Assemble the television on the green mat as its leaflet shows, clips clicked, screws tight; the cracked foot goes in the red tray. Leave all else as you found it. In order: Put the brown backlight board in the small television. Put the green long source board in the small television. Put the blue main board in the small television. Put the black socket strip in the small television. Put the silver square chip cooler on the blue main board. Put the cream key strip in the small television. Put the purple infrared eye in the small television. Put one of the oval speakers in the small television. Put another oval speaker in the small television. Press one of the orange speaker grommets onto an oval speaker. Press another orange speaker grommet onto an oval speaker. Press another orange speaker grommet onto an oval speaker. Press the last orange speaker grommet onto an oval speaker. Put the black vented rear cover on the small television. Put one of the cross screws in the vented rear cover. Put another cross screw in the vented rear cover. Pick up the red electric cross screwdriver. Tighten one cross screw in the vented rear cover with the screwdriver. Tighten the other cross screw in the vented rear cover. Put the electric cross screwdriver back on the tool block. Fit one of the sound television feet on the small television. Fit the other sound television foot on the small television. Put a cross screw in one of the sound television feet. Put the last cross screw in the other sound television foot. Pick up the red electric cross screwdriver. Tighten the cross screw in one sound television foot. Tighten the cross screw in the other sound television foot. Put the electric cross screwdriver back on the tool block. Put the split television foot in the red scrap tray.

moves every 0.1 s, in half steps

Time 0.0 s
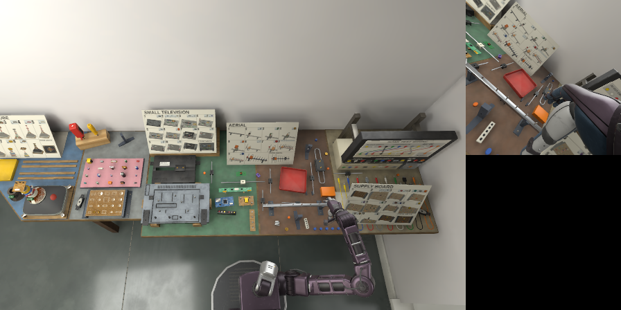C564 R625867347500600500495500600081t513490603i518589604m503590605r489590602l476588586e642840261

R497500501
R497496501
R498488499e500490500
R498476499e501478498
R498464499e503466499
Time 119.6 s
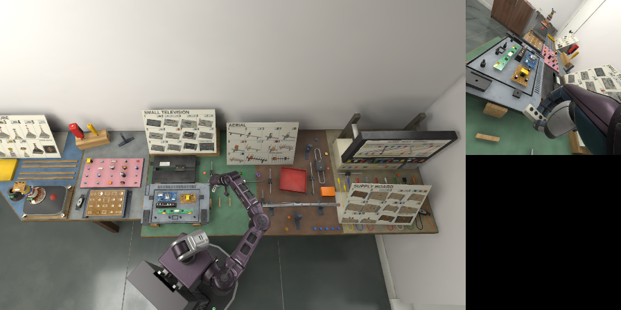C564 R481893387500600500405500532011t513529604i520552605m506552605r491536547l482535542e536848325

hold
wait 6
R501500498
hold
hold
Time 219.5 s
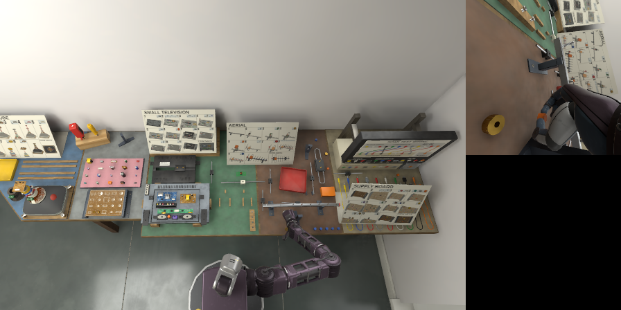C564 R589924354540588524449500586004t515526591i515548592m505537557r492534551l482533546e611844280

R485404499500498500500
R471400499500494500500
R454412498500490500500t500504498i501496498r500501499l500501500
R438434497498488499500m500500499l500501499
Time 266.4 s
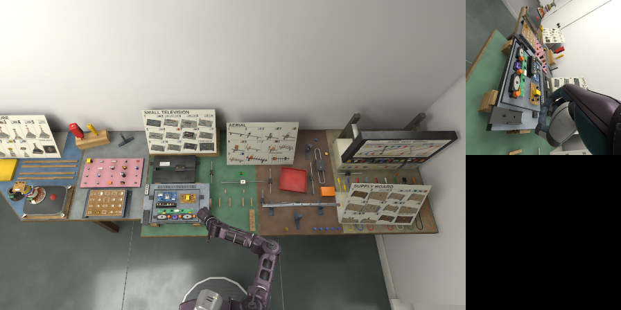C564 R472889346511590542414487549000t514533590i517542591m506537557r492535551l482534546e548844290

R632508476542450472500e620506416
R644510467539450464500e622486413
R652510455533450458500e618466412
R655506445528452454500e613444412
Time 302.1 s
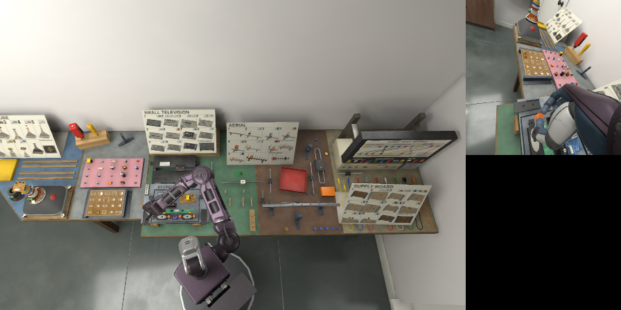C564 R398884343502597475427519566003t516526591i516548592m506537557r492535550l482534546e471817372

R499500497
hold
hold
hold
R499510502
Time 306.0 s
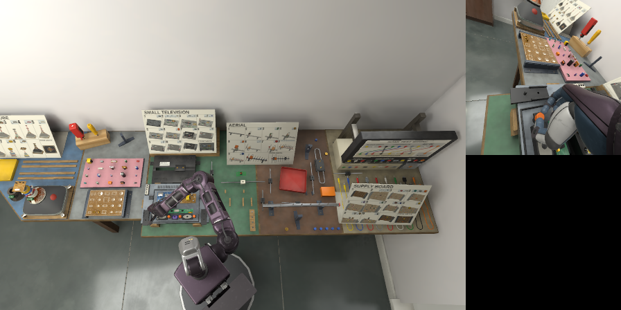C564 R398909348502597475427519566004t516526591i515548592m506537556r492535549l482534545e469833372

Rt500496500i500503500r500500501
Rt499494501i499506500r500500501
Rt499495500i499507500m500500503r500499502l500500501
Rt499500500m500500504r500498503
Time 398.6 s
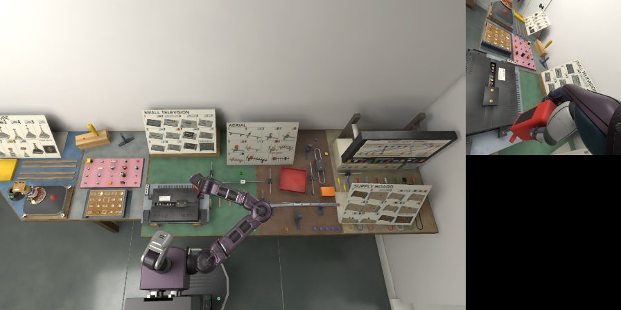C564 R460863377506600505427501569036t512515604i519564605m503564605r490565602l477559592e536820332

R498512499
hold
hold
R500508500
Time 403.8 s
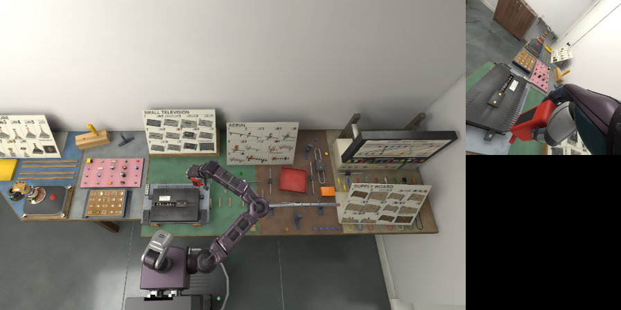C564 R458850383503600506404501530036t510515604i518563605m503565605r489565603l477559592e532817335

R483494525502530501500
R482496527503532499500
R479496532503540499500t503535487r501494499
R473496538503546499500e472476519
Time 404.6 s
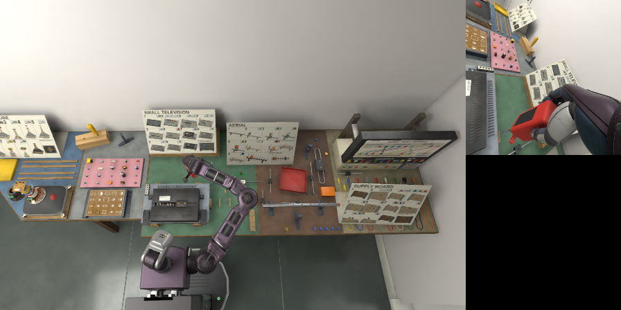C564 R450850398507600505438501579036t510515604i518563605m503565605r489566603l477559592e520810343

R471496548503554499500t504535487e441480530
R471496543503552499500e441482528
R475496539503546499500e444488525
R480496530503538499500e452488518
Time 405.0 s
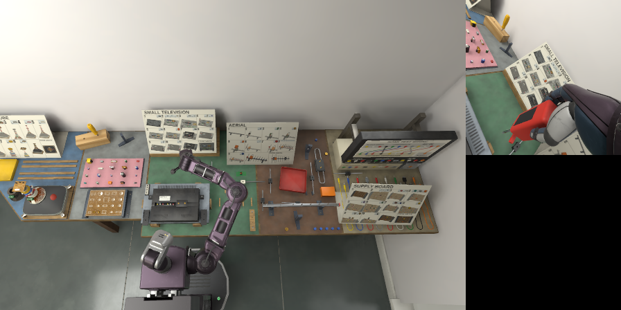C564 R445850407508600503467500594036t511515604i518563605m503565605r489565602l477559592e509807349

R485496519501526498500
R491496509500516500500
hold
R498498499t504535487r500494499
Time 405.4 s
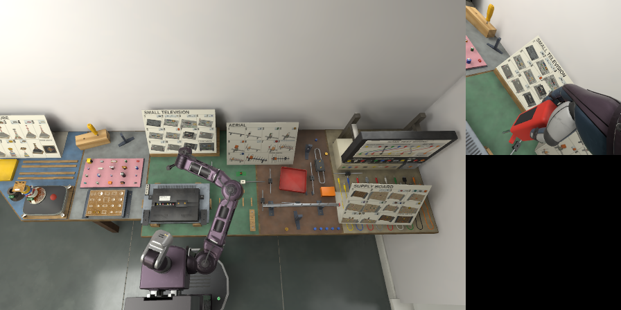C564 R444849409508600502476500597036t511515604i518563605m503565605r489565602l477559592e504806351

hold
hold
hold
B502503502
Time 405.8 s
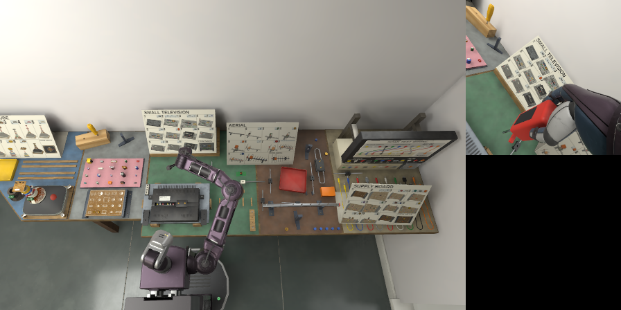C564 R444850409508600502476500597036t512515604i518563605m503564605r489565602l477559592e504806351

B507509505
B512517508
R490498502501500498500 B517524512
R493498501 B522531515
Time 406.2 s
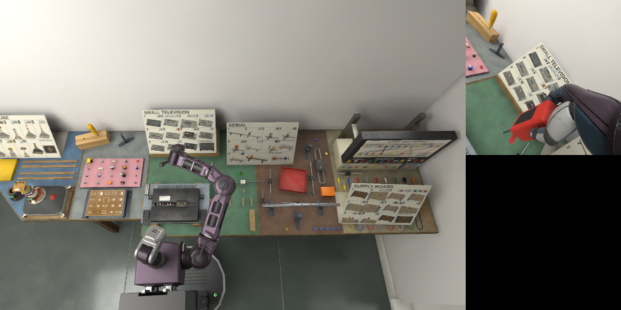C564 R431849414509600503473500596036t512515604i518563605m503564605r489565602l477559592e495806357

B526537518
B530543521
B533548524
B536552526
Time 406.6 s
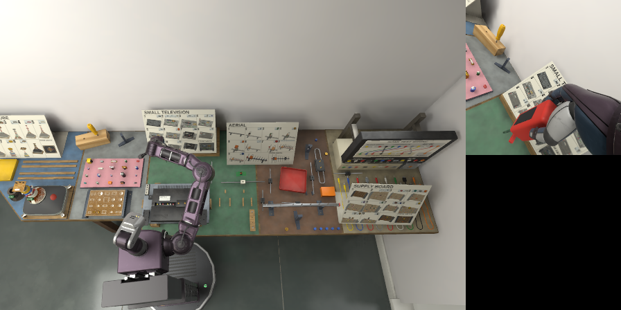C564 R403850426508600503467500595036t512515604i518563605m503564605r489565602l477559592e472806372

R496498498 B538556528
B539558529
B540559529
B540559529
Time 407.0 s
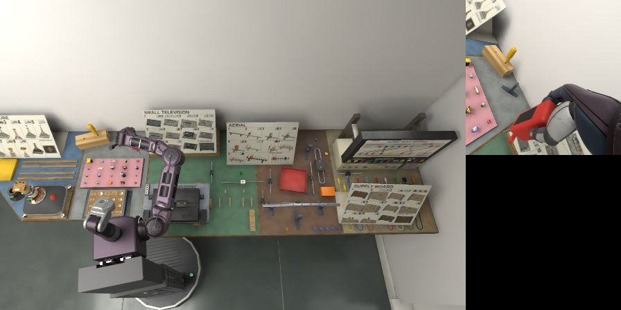C564 R363850438508600504459500591036t512515604i518563605m503564605r489565602l477559592e437806390

B540558529
B539557528
B537554527
B535551525
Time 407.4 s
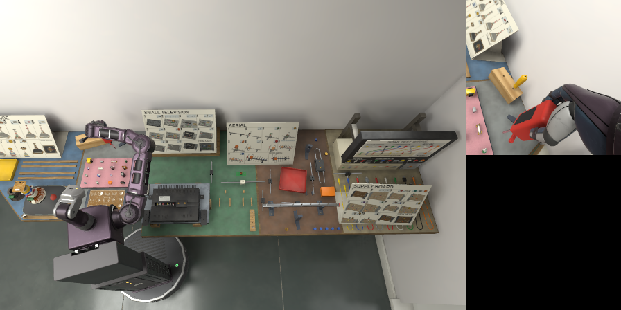C564 R328850446508600504453500588036t512515604i518563605m503564605r489565602l477559592e402806405

B532546523
B529542521
B525536518
B521529515
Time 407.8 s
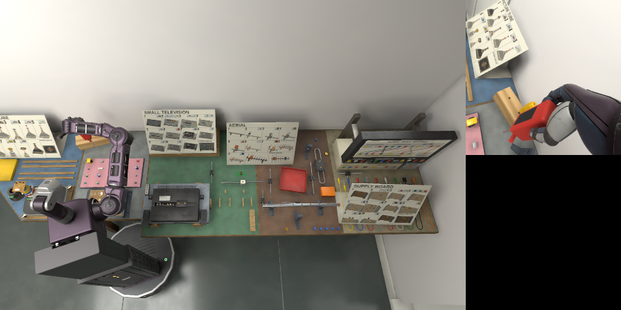C564 R299850451508600505447500585036t512515604i518563605m503564605r489565602l477559592e375806414

B516522511
B511515508
B505508504
hold
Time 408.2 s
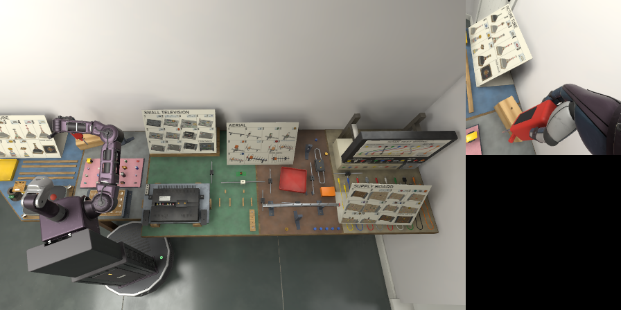C564 R286850452508600505445500584036t512515604i518563605m503564605r489565602l477559592e364806417

hold
hold
hold
hold
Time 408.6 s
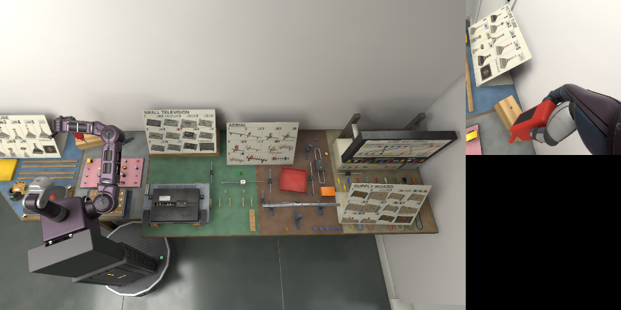C564 R287850452507600505445500584036t512515604i518563605m503564605r489565602l477559592e364806417

hold
hold
hold
hold
R496498498
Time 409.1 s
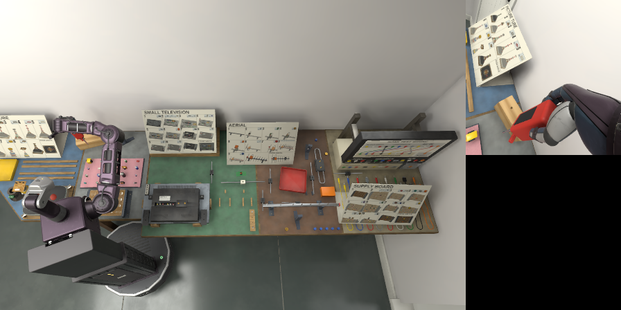C564 R287850452507600505445500584036t512515604i518563605m503564605r489565602l477559592e364806417

R491500504
R484502514
R470506532
R457510548
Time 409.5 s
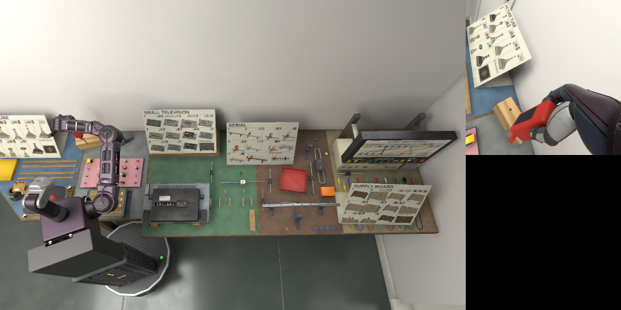C564 R285851455508600505445500584036t512515604i518563605m503564605r489565602l477559592e360807418

R447516558
R444516559
R451514551
R462512539
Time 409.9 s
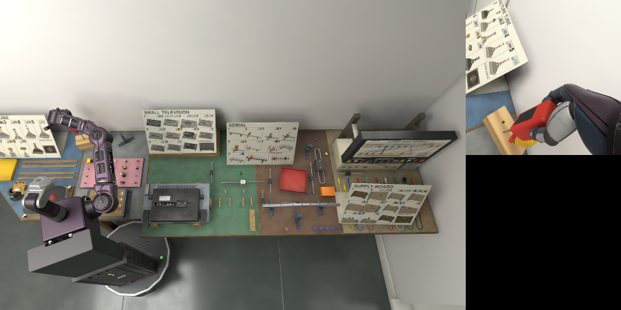C564 R276854466508600504445501584036t512515604i518563605m503564605r489565602l477559592e346812418

R473516531
R479524523
R486526513
R492524503
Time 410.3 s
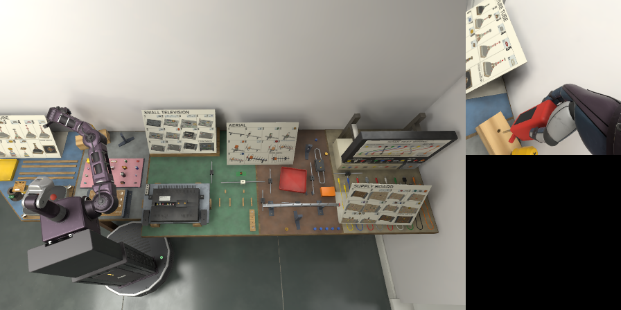C564 R270859472508600505445500584036t512515604i518563605m503564605r489565602l477559592e339817417

R499512497
hold
hold
hold
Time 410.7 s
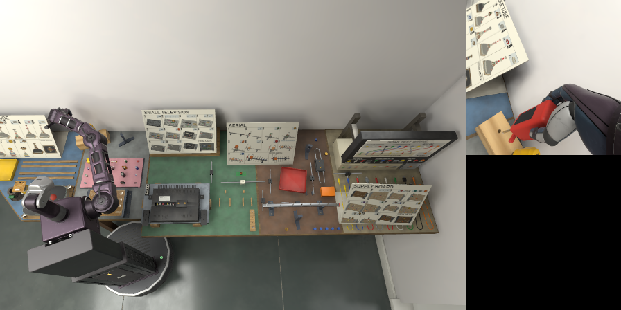C564 R270861472508600505445500584036t512515604i518563605m503564605r489565602l477559592e339818417

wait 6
R500496496
hold
hold
hold
R497498496500504500500
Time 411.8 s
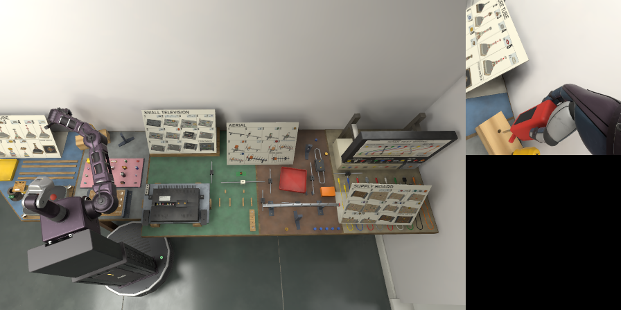C564 R271861472508600505445500584036t512515604i518563605m503564605r489565602l477559592e339818417

R497500496500508500500
R495502497500516500500e486496493
R495504497500524500500
R493506496502528501500
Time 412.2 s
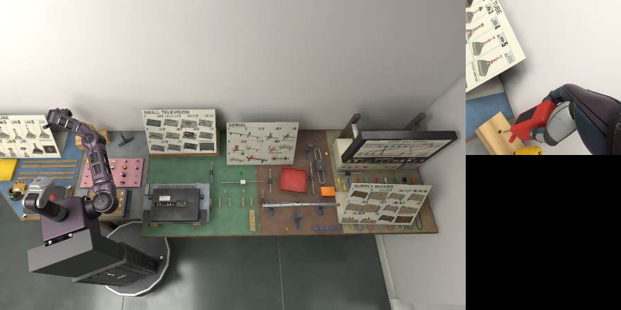C564 R270862472508600504454500589036t512515604i518563605m503564605r489565602l477559592e337817416

R495506497502528501500
R495504497500524500500
R497502496500516500500
R497500496500508500500
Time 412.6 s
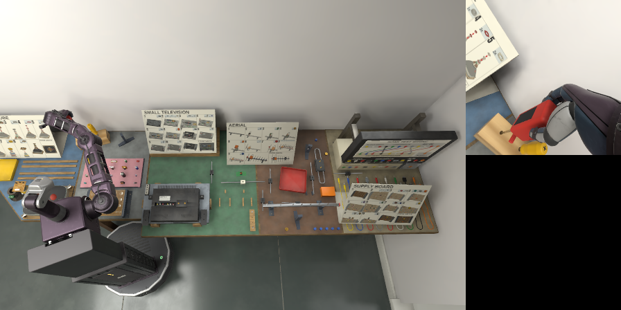C564 R269863472508600503468500595036t512515604i518563605m503564605r489565602l477559592e332818415

hold
hold
hold
hold
R498498495
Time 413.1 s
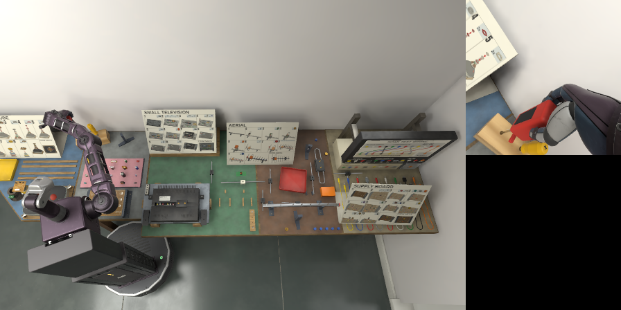C564 R269864472508600503470500595036t512515604i518563605m503564605r489565602l477559592e332818414

R500502496
R500506496500502500500
R499508497
R499508497
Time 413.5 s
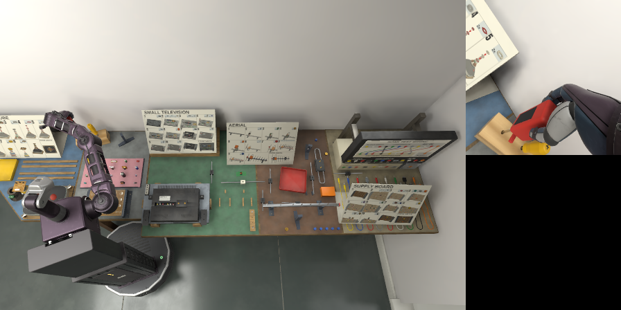C564 R269865472508600502470500596036t512515604i518563605m503564605r489565602l477559592e332819415

R499508497
R500510496
R500510496
R499508497
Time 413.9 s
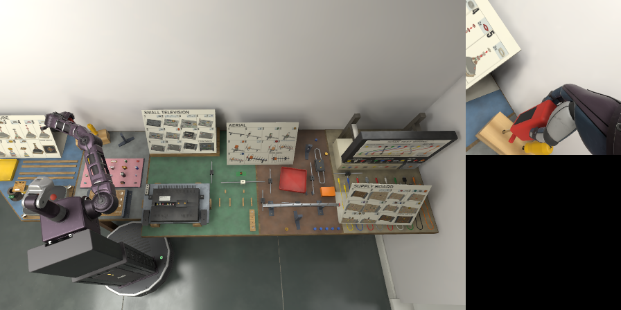C564 R269868472508600503470500595036t512515604i518563605m503564605r489565602l477559592e332820415

hold
R499498497
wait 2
R500504496
R499516497
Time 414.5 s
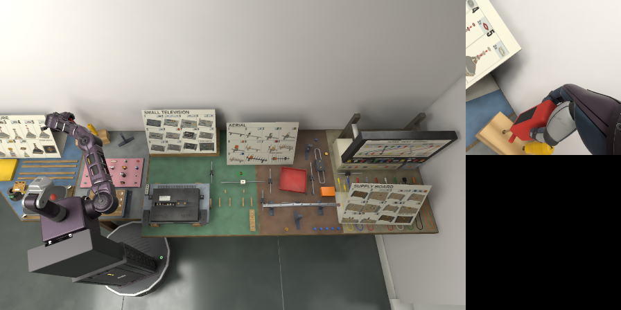C564 R269869472508600503470500595036t512515604i518563605m503564605r489565602l477559592e332821415

R501536498
R501550498e497524501
R501552498e496526500
R499542497e496520498
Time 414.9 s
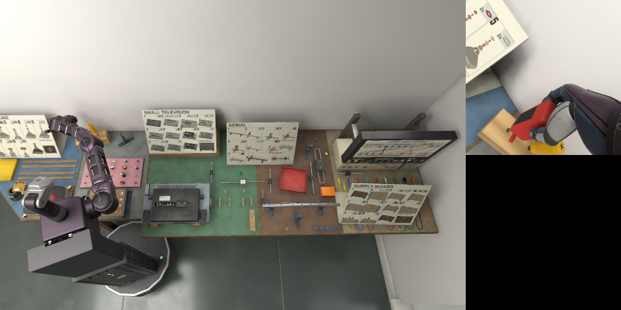C564 R269877473508600502470500595036t512515604i518563605m503564605r489565602l477559592e332825415

R500528496
R500516496
hold
hold
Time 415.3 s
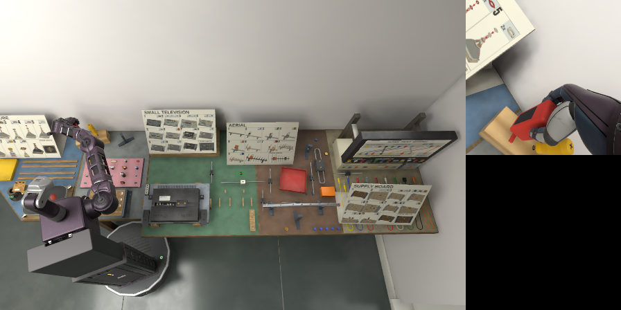C564 R269882473508600503470500595036t512515604i518563605m503564605r489565602l477559592e331828415

hold
R499498497t502527492i499486497m501491498r500496499
Rt500510498i500495499m500497499r500499500
Rt500499500i500501500m500501500r500501500l500501500
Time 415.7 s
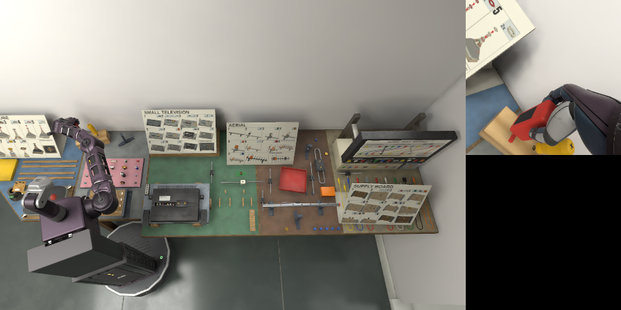C564 R269882473508600502470500596037t513515604i517564605m503564605r489565602l477559592e331828415

Rt499497500i500503500m500503500r500504500l500504500
Rt500496500i500505500m500505500r500505500l500506500
Rt500485499i500515500m500515500r500514500l500516499
Rt500488500i500511500m500511500r500509500
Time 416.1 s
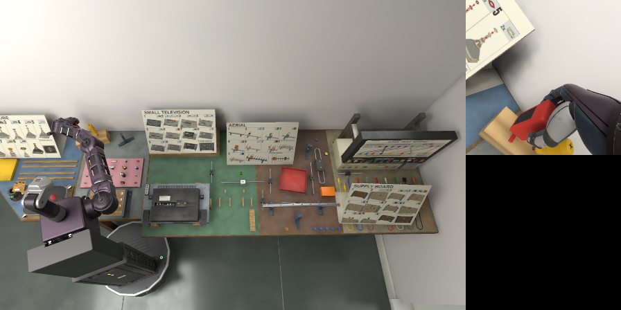C564 R269882473508600503470500596057t513505604i518575606m503575605r489575603l477571592e331828415

Rt500492500i500506500m500505500
Rt500499500
Rt500501500i500499500r501500500
hold
Rt500501500
R499498497
R499492497
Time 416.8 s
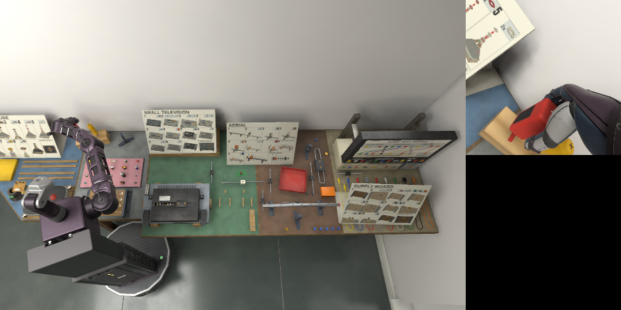C564 R269882473508600503470500595062t513502604i518577606m503577605r490577602l477576591e331828415

R499482497
R499464497499500502500
R499450497
R499440497
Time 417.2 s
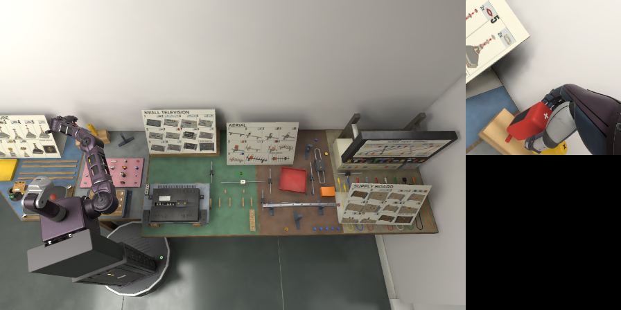C564 R269876473507600502470500595062t513502604i518577606m503576605r490577602l477576591e332825415

R499442497
R499454497
R499472497
R499486497
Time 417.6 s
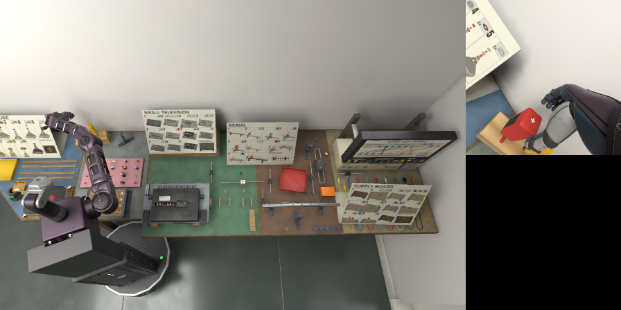C564 R269868472507600502470500596062t513502604i518577606m503576605r490577602l477576591e332821415

R499494497
hold
hold
Ri500501500
Rt500497500i499504500m500489497r500494499l501498501
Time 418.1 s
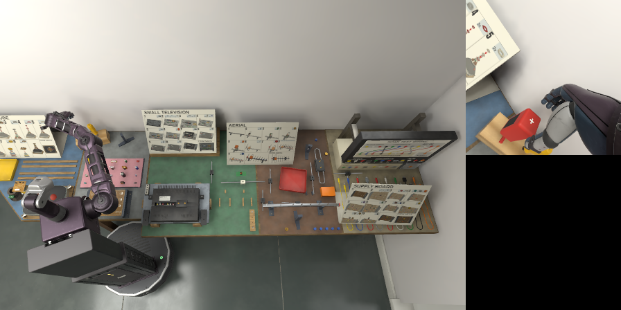C564 R269867472507600502470500595062t513502604i518577606m503576605r490577602l477576591e332820415

Rt500493500i497508500m501471485r500478493l502485502
Rt500489499i496510498m502465469r501462475l505463492
Rt500491499i496508498m502473462r502465458l505458470
Rr502480463l503474460
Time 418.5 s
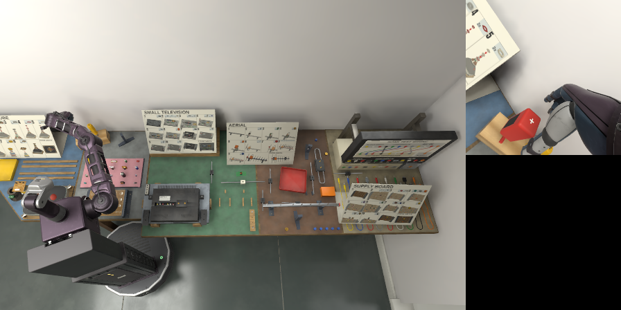C564 R269867472507600502470500596059t512491604i513587605m505538570r491535569l482533573e332820415

Ri499503499r501495479l501493471
Rm500499496l500501486
Rr500500498
R505500498t500511501i500488501m500500499r500500498l500500497
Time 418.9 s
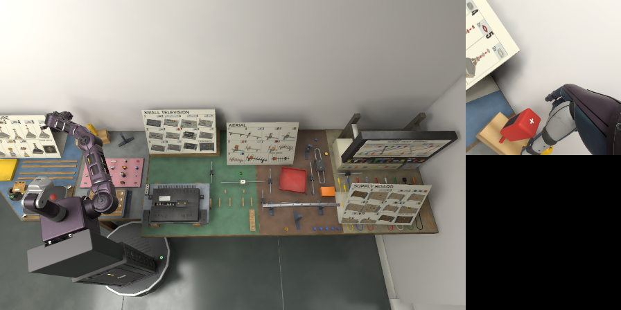C564 R269867472507600502470500595060t512490603i513589604m505536563r492534557l482532551e332820415

R514502498500498500500r500500499
R533506501500496500500t500514501i500487501e544492511
R555512502499492502500t500511500i500488500
R581520504499490502500t500511500i500494500
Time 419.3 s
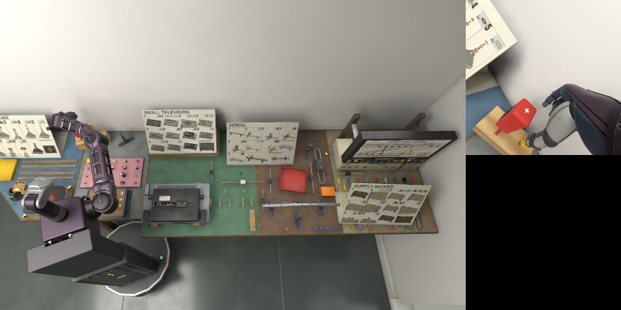C564 R275869473507600502468500595037t512505605i513573605m505536562r492534556l482532550e340819417

R600524507498486504500t500505500i500496500
R612528506498484504500t500503500i500497500
R616528506498484504500t500499500i500498500e622512507
R614528505498484504500t501508499i501490499m500500499r500500499l500501499e614510498
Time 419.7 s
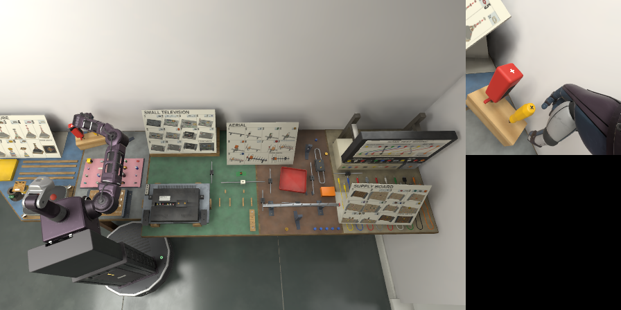C564 R298875475504600502458499591029t513510605i513567605m505536562r492534556l482532550e363821420

R611528508496484503500t500502500i500499500m500501500r500501500e608510488
R601526505496486503500t501511499i501490499m500500499r500500499
R592526505498488504500t499498500i499504500m500500501r500500501l501500500
R581528504499490502500
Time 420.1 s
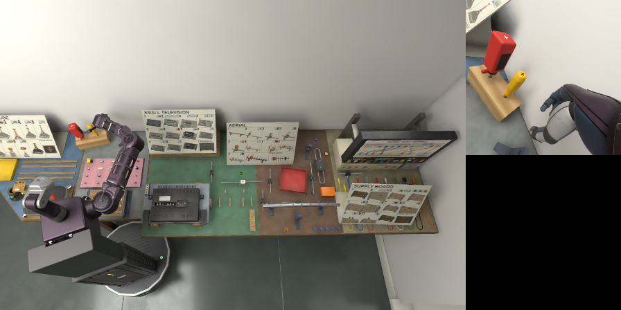C564 R318880476501600501449500586021t513516604i513563605m505537562r492534555l482533550e382824418

R576532506499490502500
R566540503497490501500t500497500
R555550502499492502500
R540550501
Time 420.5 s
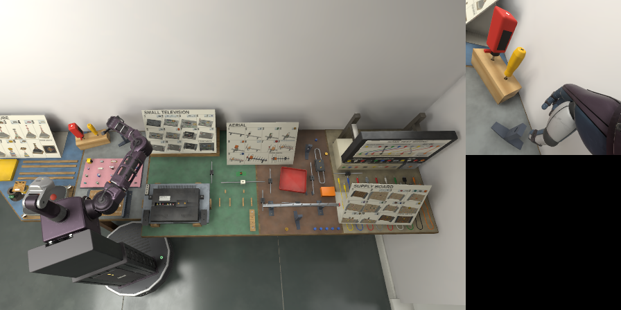C564 R330889477500600500444500583027t512512604i512567605m505537563r492534556l482533550e392829414

R525538500500498500500
R512522499500498500500
hold
hold
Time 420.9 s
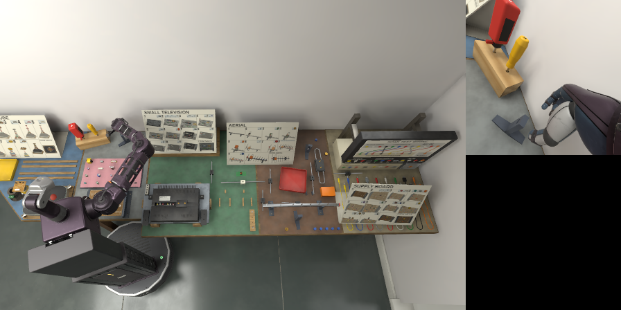C564 R333893477500600500443500582027t512512604i512567605m505537563r492534556l482533550e393831414

hold
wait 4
R496506498
R495516497
R490534497e486508506
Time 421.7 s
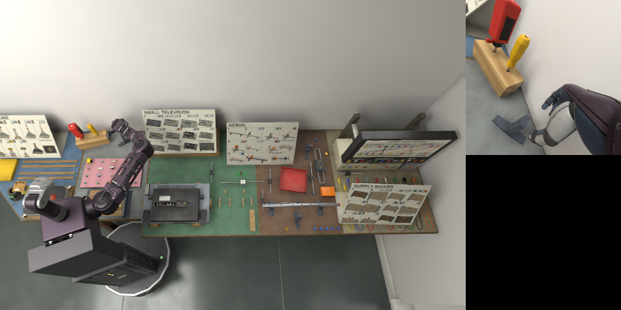C564 R332895477500600500443500582027t512512604i512567605m505537563r492534556l482533550e393832414

R488550496
R488556496
R493552496500502500500
R496540498
